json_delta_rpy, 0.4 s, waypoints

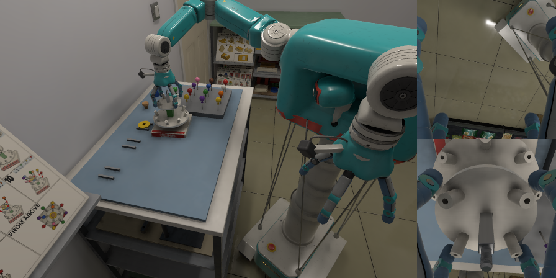R 330 -559 999, -1 1 -100, -99 12 2, 101, tips 0 -58 123, 57 0 124, 0 56 124, -57 0 123. L 429 129 1125, 0 0 -100, 0 -100 0, 126, tips 0 73 123, 73 0 123, 0 -73 123, -73 0 123. Base. Camera 771 155 1473, -52 -57 -64, -72 70 -4

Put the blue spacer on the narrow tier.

{"right": {"position": {"x": -0.6, "y": 0.3, "z": 6.2}, "grip": 0.83, "thumb": {"thumb_x": 0.0, "thumb_y": -0.9, "thumb_z": 0.0}, "index": {"index_x": 3.9, "index_y": 0.0, "index_z": -0.2}, "middle": {"middle_x": 0.0, "middle_y": 2.1, "middle_z": -0.2}, "ring": {"ring_x": -2.1, "ring_y": 0.0, "ring_z": -0.2}}, "left": {"position": {"x": -0.1, "y": 0.0, "z": 0.0}, "thumb": {"thumb_x": 0.0, "thumb_y": 0.1, "thumb_z": 0.0}}}
